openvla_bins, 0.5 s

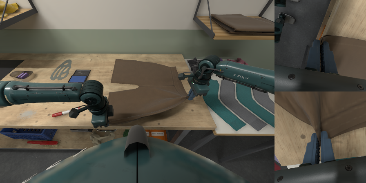R 284 30 599, 0 66 75, -4 -75 66, 5. L -139 140 500, -1 66 75, -12 -75 65, 4. Base. Head 0 49. Camera 1182, 0 -66 -75

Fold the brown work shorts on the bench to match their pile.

128 133 115 128 128 128 7 128 133 114 128 128 128 0 128 128 128 128 128
